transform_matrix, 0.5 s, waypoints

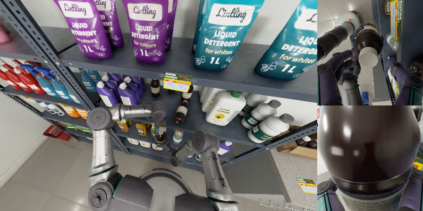R 325 82 -18, 64 76 -3, 76 -65 -1, 49, tips 0 -29 95, 8 31 96, -8 31 96. L 319 77 97, 1 -4 -100, 97 -26 2, 46, tips 0 29 96, 8 -28 96, -8 -28 96. Camera 55 17 631, 61 15 -78, 23 -97 0
right matrix: 0.027 0.764 0.645 0.325 0.022 -0.645 0.764 0.082 0.999 -0.006 -0.034 -0.018; gripper: 0.049; thumb: 0.000 -0.029 0.095; index: 0.008 0.031 0.096; middle: -0.008 0.031 0.096
left matrix: 0.259 0.966 0.014 0.319 0.965 -0.258 -0.035 0.077 -0.031 0.022 -0.999 0.097; gripper: 0.046; thumb: 0.000 0.029 0.096; index: 0.008 -0.028 0.096; middle: -0.008 -0.028 0.096

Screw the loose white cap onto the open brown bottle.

right matrix: 0.027 0.698 0.716 0.345 0.025 -0.717 0.697 0.084 0.999 -0.001 -0.037 0.082; gripper: 0.034; thumb: 0.000 0.005 0.083; index: 0.008 -0.003 0.087; middle: -0.008 -0.003 0.087
left matrix: 0.100 0.964 0.248 0.314 0.909 0.013 -0.416 0.185 -0.404 0.267 -0.875 0.118
